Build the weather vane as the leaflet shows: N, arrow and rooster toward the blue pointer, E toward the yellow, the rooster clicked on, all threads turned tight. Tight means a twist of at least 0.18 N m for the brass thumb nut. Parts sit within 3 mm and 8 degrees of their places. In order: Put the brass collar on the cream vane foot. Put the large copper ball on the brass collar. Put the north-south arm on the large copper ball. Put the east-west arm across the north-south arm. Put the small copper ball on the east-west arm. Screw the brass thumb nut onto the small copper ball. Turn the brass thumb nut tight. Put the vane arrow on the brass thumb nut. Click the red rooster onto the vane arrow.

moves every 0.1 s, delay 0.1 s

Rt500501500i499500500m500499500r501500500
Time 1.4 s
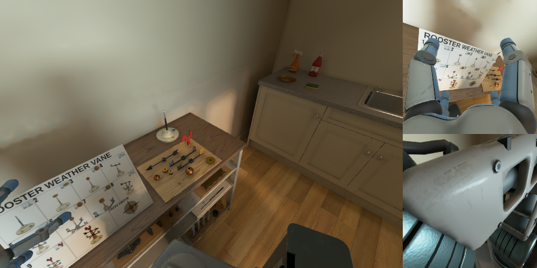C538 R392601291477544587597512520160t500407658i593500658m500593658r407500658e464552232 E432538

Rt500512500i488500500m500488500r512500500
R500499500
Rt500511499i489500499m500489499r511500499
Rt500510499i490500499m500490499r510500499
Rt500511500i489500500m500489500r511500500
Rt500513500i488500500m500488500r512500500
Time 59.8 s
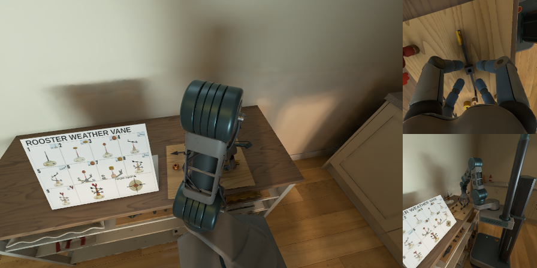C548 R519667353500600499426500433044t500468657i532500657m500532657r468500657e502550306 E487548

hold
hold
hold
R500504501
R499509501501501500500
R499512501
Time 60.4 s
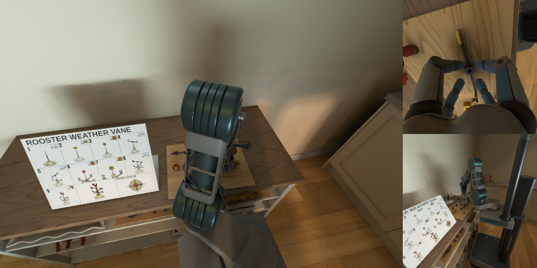C548 R518669353500600500426500433044t500468657i532500657m500532657r468500657e503550308 E487548

R499512500t500504500i495500500m500495500r505500500
R500509500t500510500i489500500m500489500r511500500
R501505501t500510500i489500500r511500500
Rt500501500i499500499m500499499r502500499
R500500500t500504499i492500497m500492497r508500497
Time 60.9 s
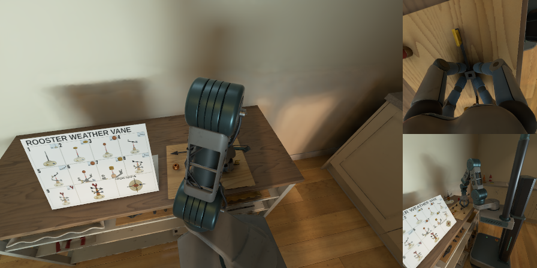C548 R518673354500600500425500433028t500477657i523500657m500523657r477500657e504551311 E487548

Rt500508496i485500493m500485493r515500493
Rt500513494i480500490m500479490r520500490
R500499500i482500491m500482491
R500498500
R500495500
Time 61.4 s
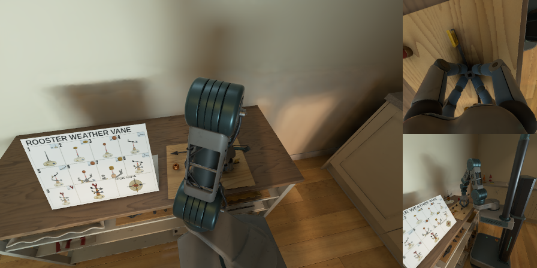C548 R518672354500600500425500433022t500479655i520500656m500520656r480500656e504551310 E487548

R500488501
R500480505500501500500
R500469517502506500500
R500461529505512501500
R500460536508519503500
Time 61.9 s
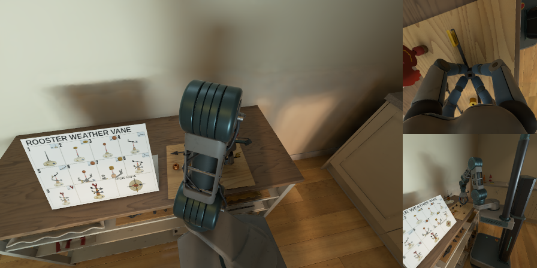C548 R518659360500600504420502440022t500479655i520500656m500520656r480500656e501549304 E487548

R501464539511525504500
R501468539513528505500
R500471537514529507500
R500474535513530509500
R500476536511531510500
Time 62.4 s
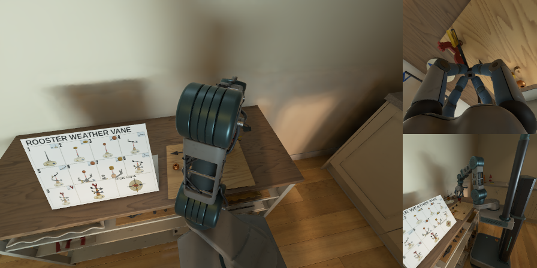C548 R518642381497596527401500488022t500479655i520500656m500520656r480500656e501548302 E487548

R500476538508531510500
R500477539506530511500
R501477542500530511500
R501478544493530510500
R500480547486527507500
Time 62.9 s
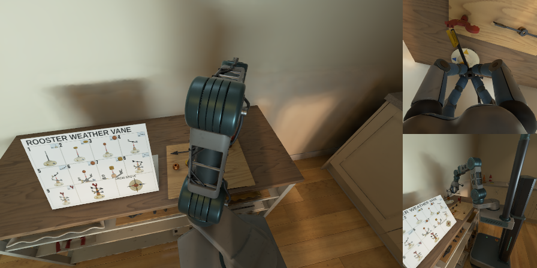C548 R517630403497595531411483543022t500479655i520500656m500520656r480500656e505551314 E487548

R500483546482523504500
R500488539484517502500
R500493530489510501500
R500495525492506500500
R500496524493505500500e516525543
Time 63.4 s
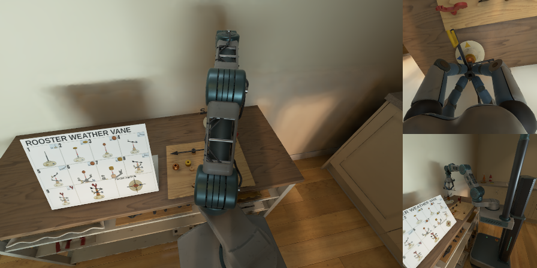C548 R517624422500600504429497570022t500479655i520500656m500520656r480500656e512564346 E487548

R500498522494504500500e518524536
R502500519497502500500e514522527
R501501511e507512515
Rt500509496m499483491r518500490
hold
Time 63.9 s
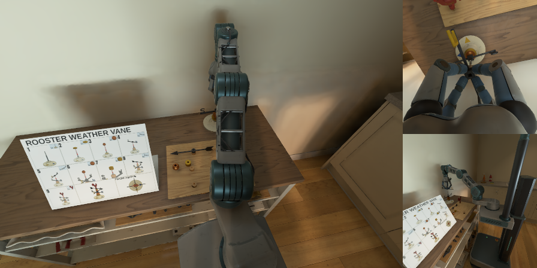C548 R517624429500600500431500572022t500479655i520500656m500520655r480500656e518573358 E487548

hold
hold
hold
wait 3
R500502501500502500500
R499505501500503501500
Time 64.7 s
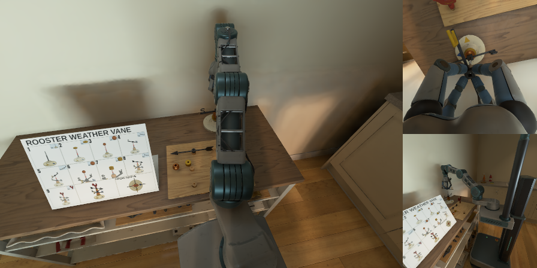C548 R517624429500600500431500572022t500479655i520500656m500520655r480500656e517573358 E487548

R499508501
R499509500500501500500
R500511499
R501514499e492503499
R500517500e487512500
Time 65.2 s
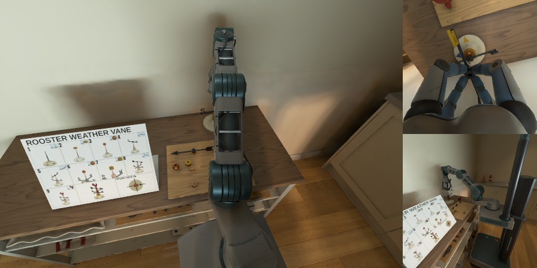C548 R517628429500600500433500574022t500479655i520500656m500520655r480500656e514575358 E487548

R499519500e486517501
R499520499
R500521499
R500521500
R500520500
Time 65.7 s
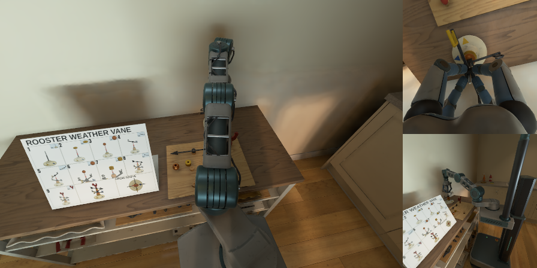C548 R516639429499600500433499574021t500479655i520500656m500520655r480500656e508585359 E487548

R500518500
R500516500
R500513500
R500510500
hold
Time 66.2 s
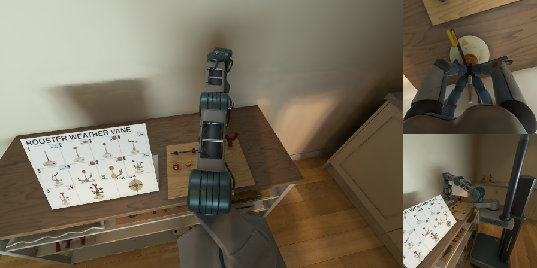C548 R516647429499600500433500574021t500479655i520500656m500520655r480500656e506593359 E487548

Rt500508496i483499491m499484491r518499490
Ri483499491m499484491r518499490
Ri483499491m499484491r518499490
R500500500t500506498i487499494m499488494r514499493
Rt500502499i496500498m500496498r505500498
Rt500499500i501500500m500501500r499500500
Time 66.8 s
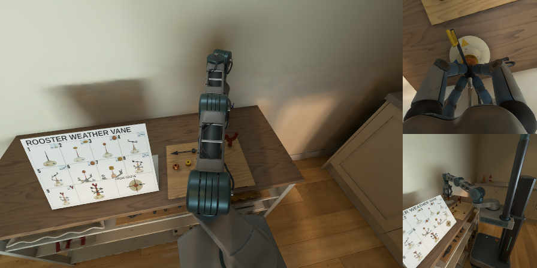C548 R516648429500600500433500574023t500478656i521500656m500520655r480500656e506593359 E487548

Rt500497500i503500500m500503500r497500500
R500500500t500496500i504500500m500504500r496500500
hold
hold
hold
hold
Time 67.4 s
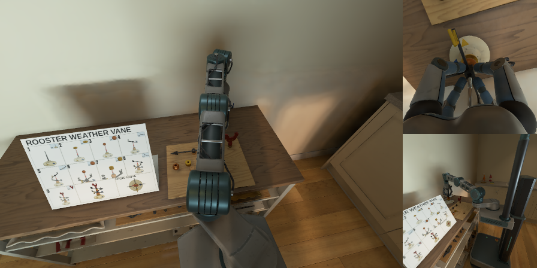C548 R516648429500600500433500574030t500475656i525500656m500524655r475500656e506593359 E487548

Rt500501500
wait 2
R500496500
R500491500
R500482500t500498501i502500501m500502501r497500501
R500472500t500497501i503500501m500504501r496500501
R500459501t500496501i504500501m500504502r496500501
R500453499t500497501m500504502
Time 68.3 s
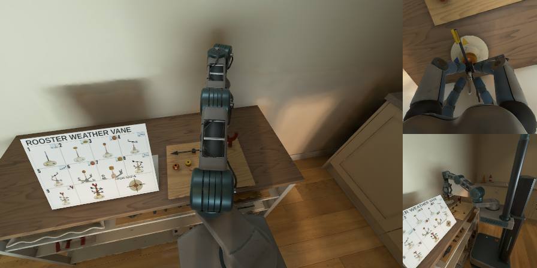C548 R516639429500600500433500574034t500473657i527500657m500526656r473500657e510580358 E487548

R496466490502500501500
R490482482505500501500r499500500
R479491478507499501500m500501500r499500500e460512478
R482497476509499500500m500500499e463512475
R488501474511499501500e469524471
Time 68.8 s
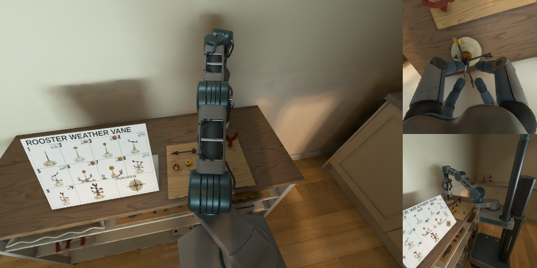C548 R512625422498600509433492574040t500471657i529500657m500530658r471500657e500579348 E487548

R484504472514499501500m500499500e473536469
R482505471515499502500r501500500
R484506471514499502500e483532472
R488505477510499502500e488514488
R492503489e494499500
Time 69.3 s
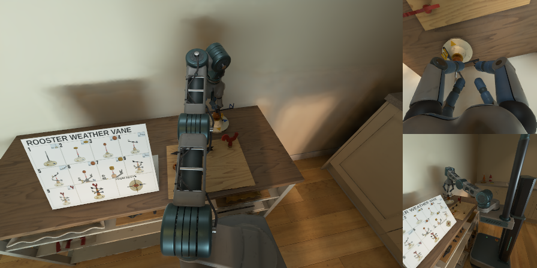C548 R503627408492593535432469567039t500471657i529500657m500529657r471500657e489596335 E487548

hold
hold
hold
hold
hold
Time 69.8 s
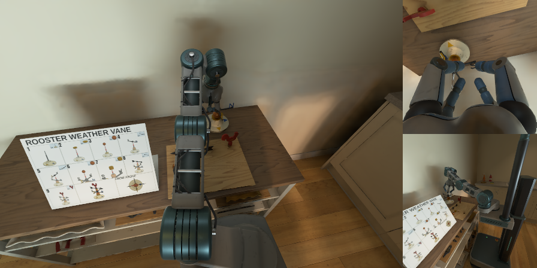C548 R502627407492593536432468566039t500471657i529500657m500529658r471500657e489595335 E487548

hold
R499500500499500499500
R498500501497500498500
R497500501496500498500
R496500502495501497500
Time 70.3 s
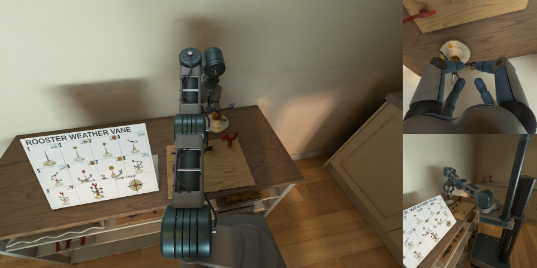C548 R502627407494594532432472568039t500471657i529500657m500529658r471500657e488592336 E487548

R494500502495501496500
R493500502494500495500e493487498
R493500502494500495500e493484496
R491499502494500494500e492481497
R490499503494500493500e492477498
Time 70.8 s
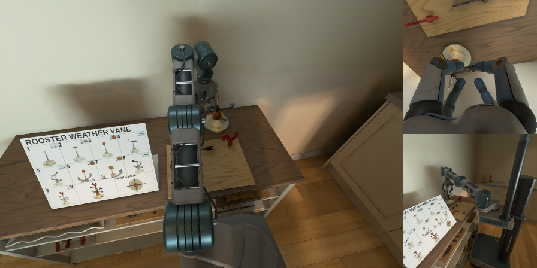C548 R498627408503598522430487570039t500471657i529500657m500529658r471500657e484583336 E487548

R489500502495500493500e492477497
R488500501496499493500e493477494
R485501499496498493500e494476493
R483503498497498494500e496476491
R482505497498497495500e498477489
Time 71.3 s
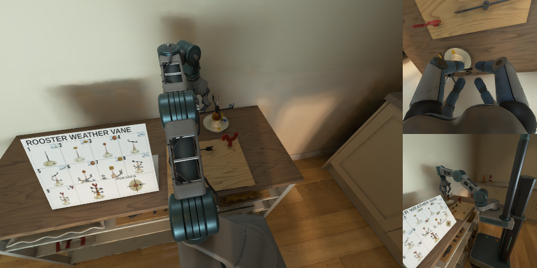C548 R491628407516598513428502570039t500471657i529500657m500529658r471500657e481571333 E487548

R481507493499497496500e500477486
R480509489500496497500e501477484
R479512485500496498500e504478483
R478514481500496500500e507479482
R478517476500497502500e510481481
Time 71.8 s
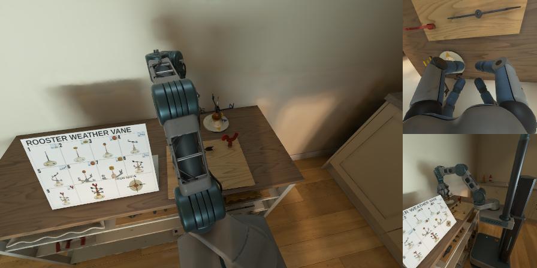C548 R479635399520597514424507564039t500471657i529500657m500529658r471500657e482559325 E487548

R479519471499497503500e512483481
R481520466498497504500e514485481
R484520462498498506500e516486482
R486520460497499506500e518488482
R489520458496499506500e518491485
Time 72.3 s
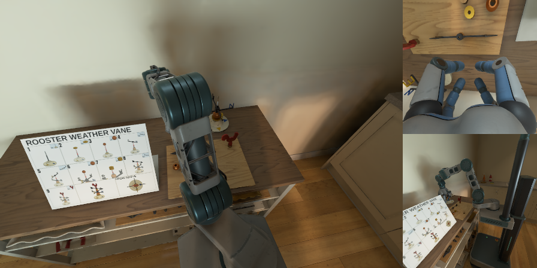C548 R470645382513598513421503561039t500471657i529500657m500529658r471500657e489551315 E487548

R491519458495499506500e517493486
R494517459495500506500e517494487
R496515461495501506500e516495489
R498513465495501505500e514496491
R499511470495501504500e512498493
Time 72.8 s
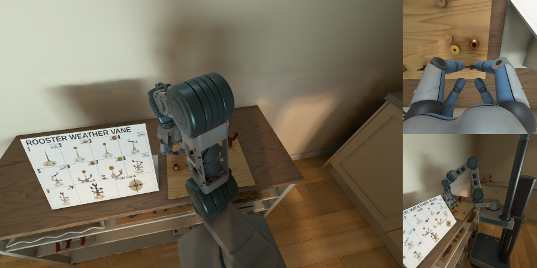C548 R467654360504600505421500561039t500471657i529500657m500529658r471500657e498548308 E487548

R500508476496501503500e510499495
R501506482497501502500e508499496
R501504488497500502500
R500502494
hold
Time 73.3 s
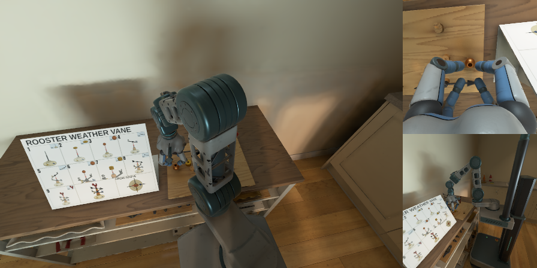C548 R467657352500600500422500562039t500471657i529500657m500529658r471500657e501548306 E487548

hold
hold
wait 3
R501502500500499500500
R501506500500497500500
R500511500500494500500
